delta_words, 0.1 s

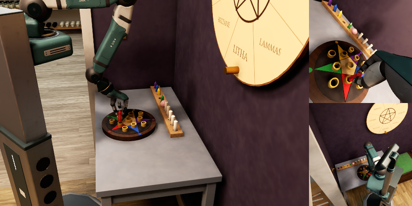R -161 685 1207, -3 100 -5, 96 4 29, 3, tips 15 34 124, 16 59 126, 7 45 63. Base. Camera 782, 0 46 89, 100 -1 0

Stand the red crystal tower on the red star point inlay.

R down 3 tipaway 0 close 3t502516495i503484494m500500500 B500500500
